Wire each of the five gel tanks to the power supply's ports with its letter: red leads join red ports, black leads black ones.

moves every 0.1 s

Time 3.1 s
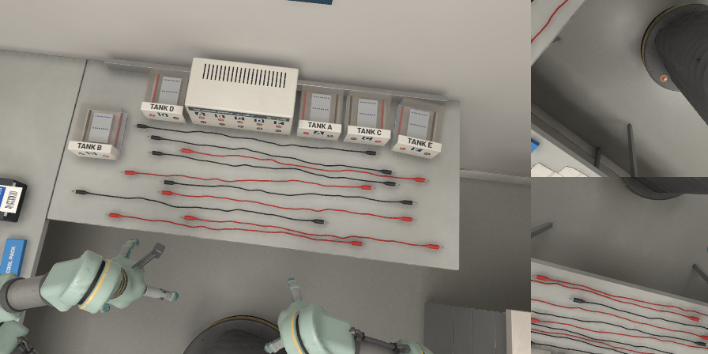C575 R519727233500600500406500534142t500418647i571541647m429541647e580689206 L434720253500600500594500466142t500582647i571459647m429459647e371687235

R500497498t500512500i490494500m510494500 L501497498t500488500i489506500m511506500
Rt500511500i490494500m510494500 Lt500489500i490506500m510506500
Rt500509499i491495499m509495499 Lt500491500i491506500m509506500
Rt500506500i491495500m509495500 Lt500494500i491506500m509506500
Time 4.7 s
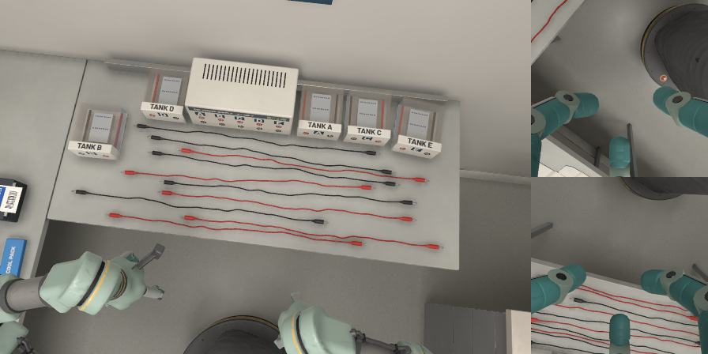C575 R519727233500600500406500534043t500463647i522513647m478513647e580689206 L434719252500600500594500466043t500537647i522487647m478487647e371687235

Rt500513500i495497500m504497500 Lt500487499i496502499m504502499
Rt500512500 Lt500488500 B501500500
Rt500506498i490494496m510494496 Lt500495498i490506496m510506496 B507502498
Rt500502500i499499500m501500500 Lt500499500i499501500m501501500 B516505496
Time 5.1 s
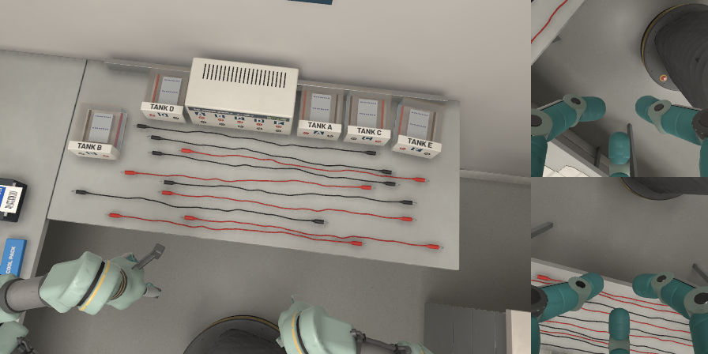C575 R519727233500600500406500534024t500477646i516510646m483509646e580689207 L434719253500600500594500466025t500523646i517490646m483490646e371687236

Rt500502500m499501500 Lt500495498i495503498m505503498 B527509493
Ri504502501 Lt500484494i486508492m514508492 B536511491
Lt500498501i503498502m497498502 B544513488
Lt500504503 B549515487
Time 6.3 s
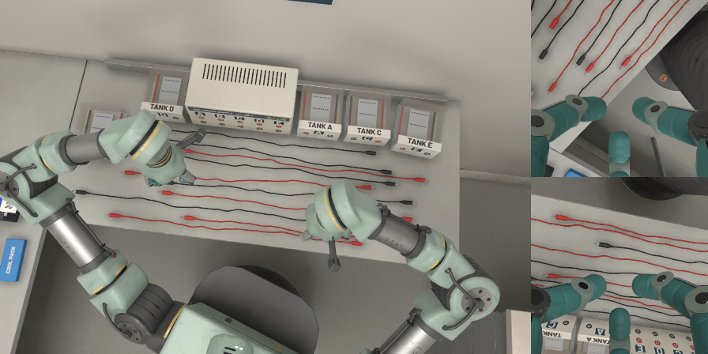C575 R532727285500600500410500543025t500479646i518510646m482510646e590689251 L450720313500600500590500457025t500520647i518490647m482490647e385686301

B517505496
hold
hold
hold
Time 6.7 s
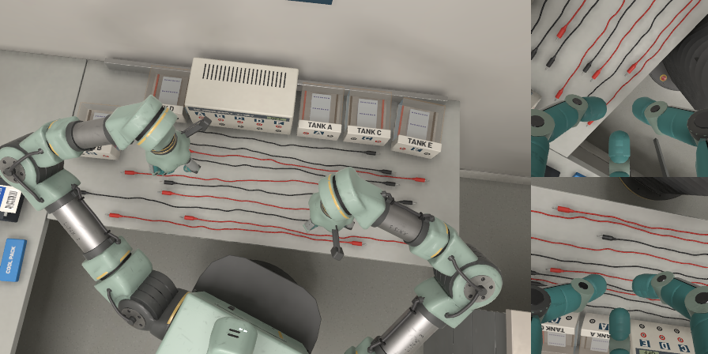C575 R534727289500600500410500544025t500479646i518510646m482510646e591689255 L451720318500600500590500456025t500520647i518490647m482490647e387686306

hold
hold
hold
hold
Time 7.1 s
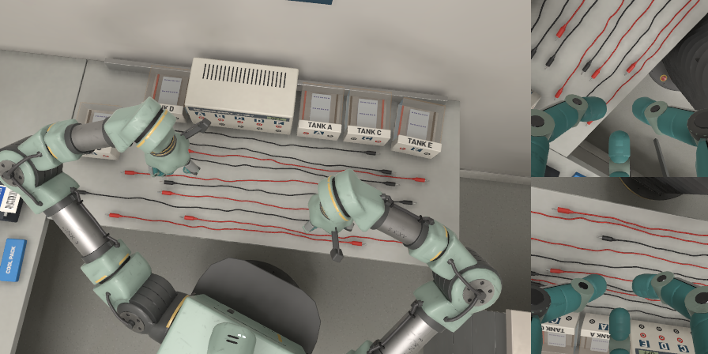C575 R533727289500600500410500544025t500479646i518510646m482510646e591689255 L451719317500600500590500456025t500520647i518490647m482490647e387687306

hold
hold
hold
L501499499
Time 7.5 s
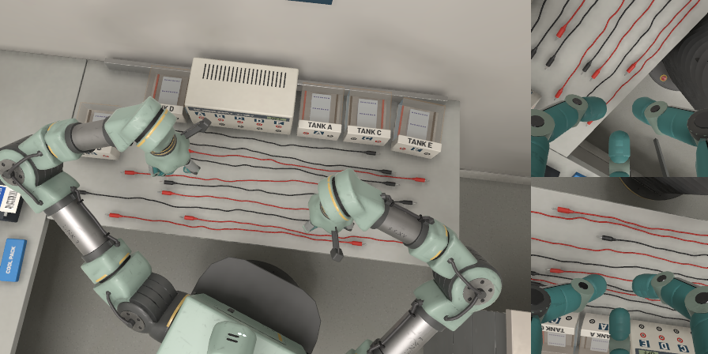C575 R533727289500600500410500544025t500479646i518510646m482510646e591689255 L451719317500600500590500456025t500520647i518490647m482490647e387687306

L503500500500501499500
L505501501499503499500
L508501500499505498500
L511502500499507497500
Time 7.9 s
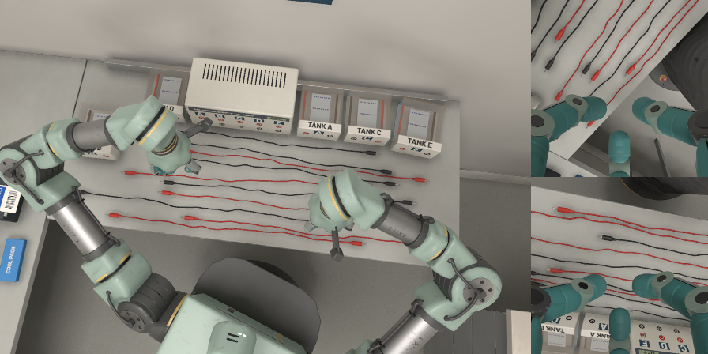C575 R533727289500600500410500544025t500479646i518510646m482510646e591689255 L452720317501600499589499455025t500520647i518490647m482490647e387687307

L514503500499508495500e505502505
L517504501499510494500e506503506
L521505501498512493500e506503506
L524506501497513491500e508505508
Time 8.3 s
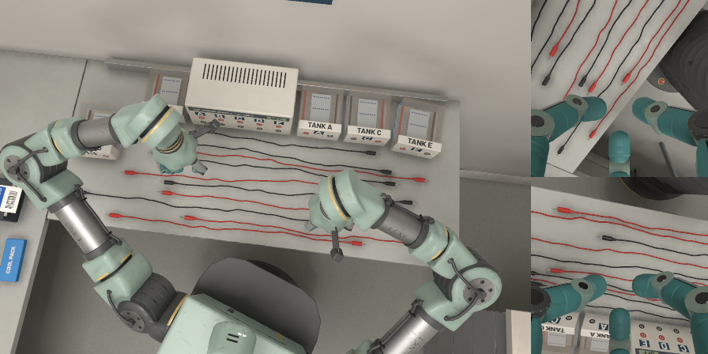C575 R533727289500600500410500544025t500479646i518510646m482510646e591689255 L456721318505600498585494447025t500520647i518490647m482490647e389688308

L528507501497514489500e509506509
L532507500497515488500e509507510
L536507499497516486500e510508511
L539506498496517484500e511509512
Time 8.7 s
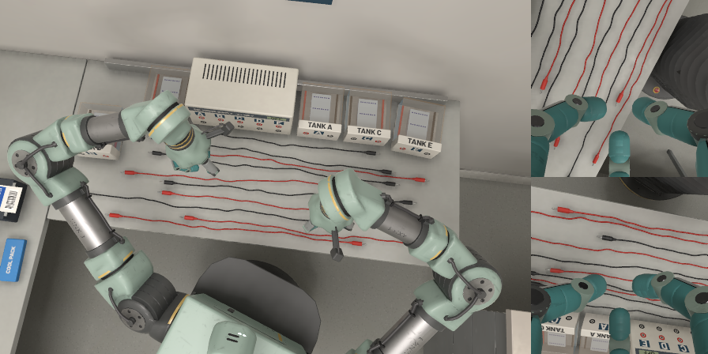C575 R533727289500600500410500544025t500479646i518510646m482510646e591689255 L466724319517598493573483434025t500520647i518490647m482490647e391689311

L543505497495517482500e512511513
L546504496494517479500e512512513
L550503495494516477500e513514514
L552500493494515475500e513515514
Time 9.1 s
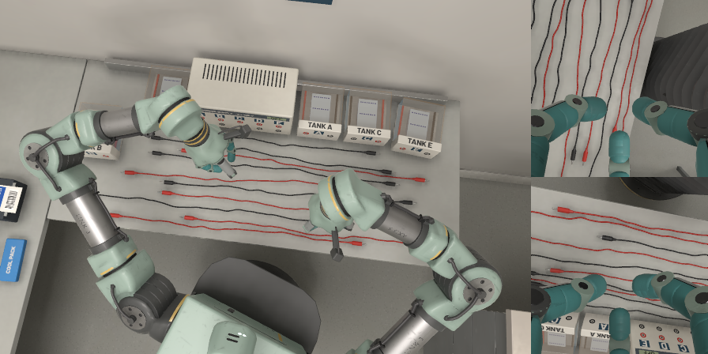C575 R533727289500600500410500544025t500479646i518510646m482510646e591689255 L480726318534593483555466424025t500521647i518490647m482490647e394692314

L555497493494513473500e514516514
L556493493493511471500e514518514
L557490495492509469500e515521515
L558486497491507468500e515522515
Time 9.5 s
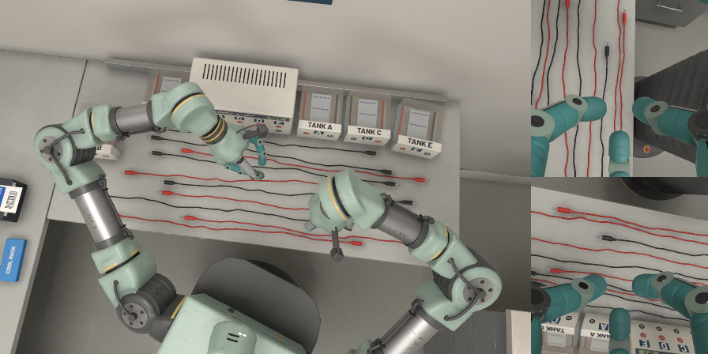C575 R533727289500600500410500544025t500479646i518510646m482510646e591689255 L497724316555578471533448421025t500521647i518490647m482490647e398697319

R500499499 L558482501491503467500e516523515
L557479505490500466500e515524514
L555475509489496465500e516526514
L554472513487493465500e516526513
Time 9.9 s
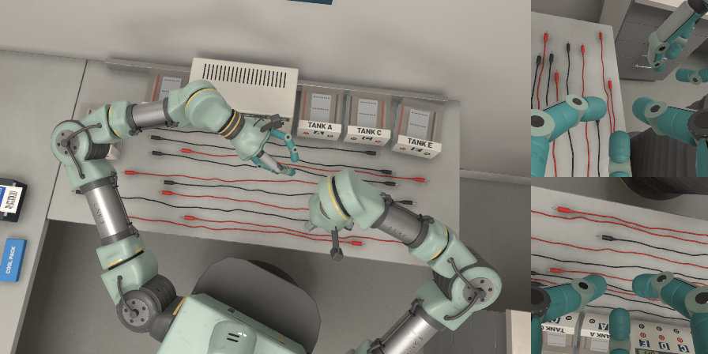C575 R533727289500600500410500544025t500479646i518510646m482510646e591689255 L515718317577552463510433426025t500521647i518490647m482490647e403704323

L552468514484491467500e520524513
L550465511480490471500e524521513
L546464507477490476500e527516512
L543466503474491481500e527509510
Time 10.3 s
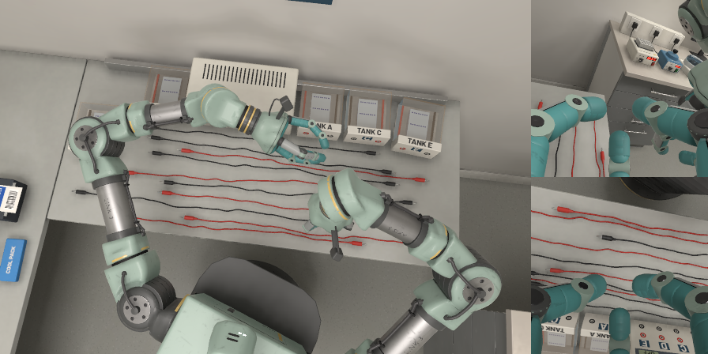C575 R533727289500600500410500544025t500479646i518510646m482510646e591689255 L530707321592518464492420440025t500521647i518490647m482490647e409709326

L540470500473492486500e529506509
L538474501472492490500e529504508
L537480503471491493500e530502507
L537487506471490496500e531504507
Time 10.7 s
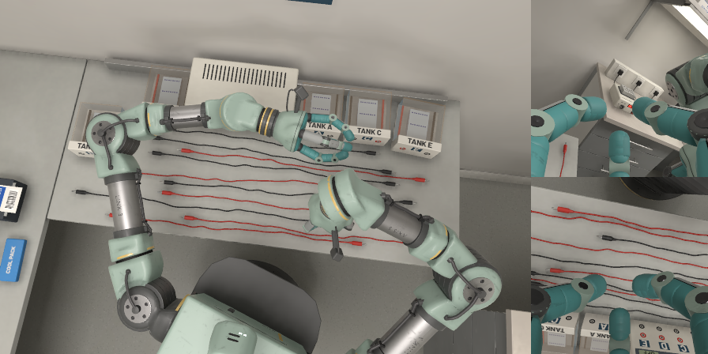C575 R533727289500600500410500544025t500479646i518510646m482510646e591689255 L541699322595498469485410460025t500521647i518490647m482490647e417710329

L537494508471490499500e531503506
L537502510472489503500e531503505
L536509511473489505500e530502504
L536516512475488508500
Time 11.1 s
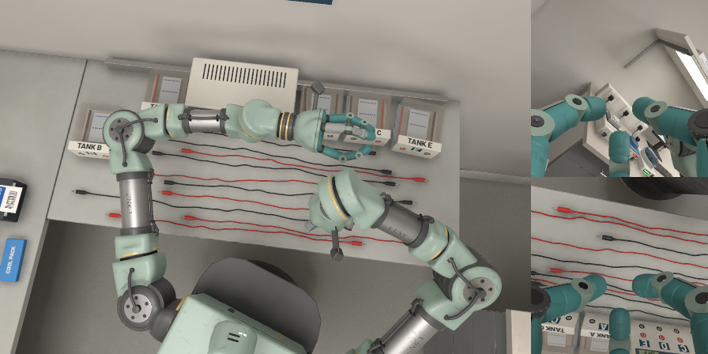C575 R533727289500600500410500544025t500479646i518510646m482510646e591689255 L552697326598489481487402487025t500521647i518490647m482490647e426711331

L536522515479486510500
L537528519483484512500e536509503
L537533523489482514500e537515503
L536536526495482516500e540518502
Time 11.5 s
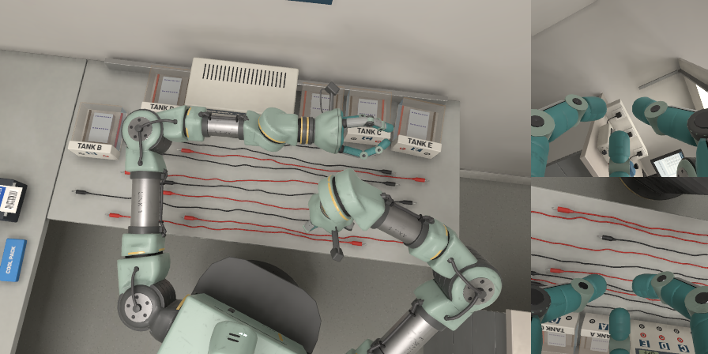C575 R533727289500600500410500544025t500479646i518510646m482510646e591689255 L563704331600496497497400508025t500521647i518490647m482490647e435713332

L532539525499483519500e539521501
L527543521502486521500e540520499
L522545515503490523500e537522498
L518547508503494523500e534523497
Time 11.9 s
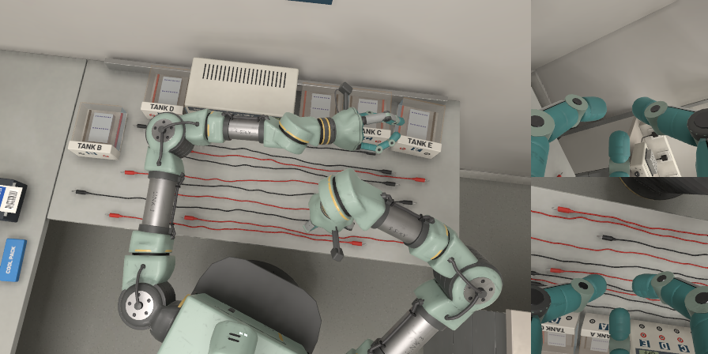C575 R534727289500600500410500544025t500479646i518510646m482510646e591689255 L574719341597518515516402510025t500521647i518490647m482490647e447719332

L514546501503497524500e533522496
Re501500501 L511546495502501523500e532522495
L508545490501504523500e529520495
L506542486501507522500e529521493
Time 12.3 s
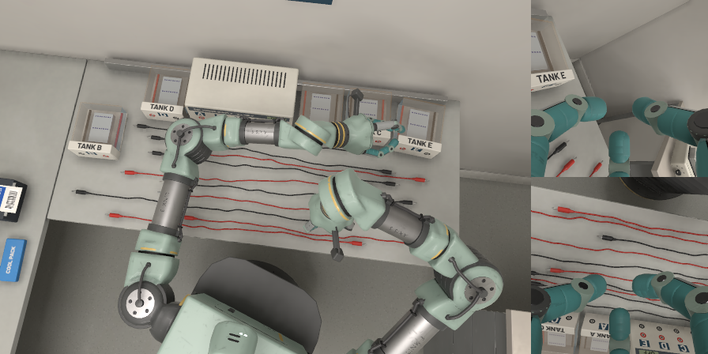C575 R534727289500600500410500544025t500479646i518510646m482510646e591689256 L577732341591538518537407509025t500521647i518490647m482490647e456725331

L504538483500509520500e526519493
L502534480500510518500e524517493
L500531479500511516500e521517493
L499528478500512515500e519515493
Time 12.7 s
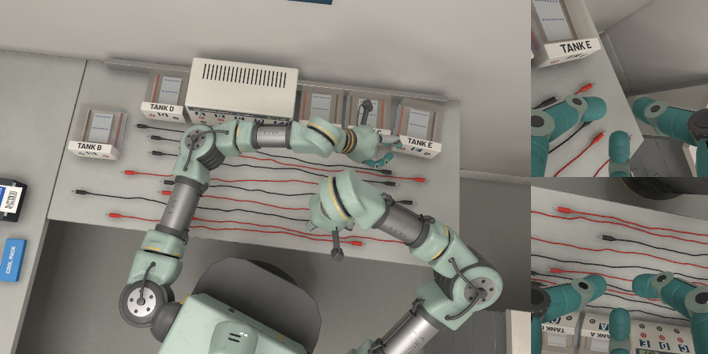C575 R534727289500600500410500544025t500479646i518510646m482510646e591689255 L578744337582556510556417505025t500521647i518490647m482490647e463730329

L498524479499512513500e518515493
L497520480499511511500e516512494
L497517482499510509500e515512494
L497513484499509507500e512509495
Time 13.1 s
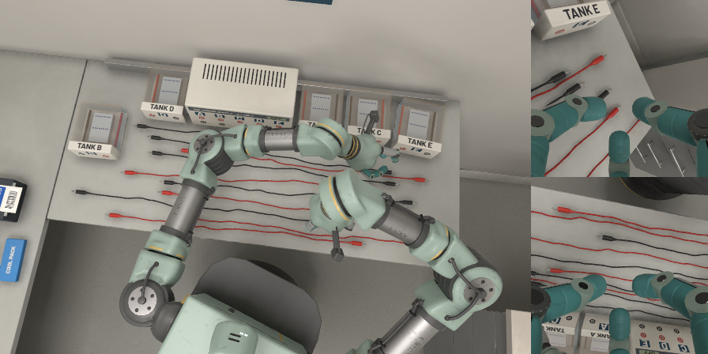C575 R534727289500600500410500544025t500479646i518510646m482510646e591689255 L578753330574567499567426497025t500521647i518490647m482490647e467734327

L497510486499508506500e511509495
L498507489500507505500
L498504492
L499502495
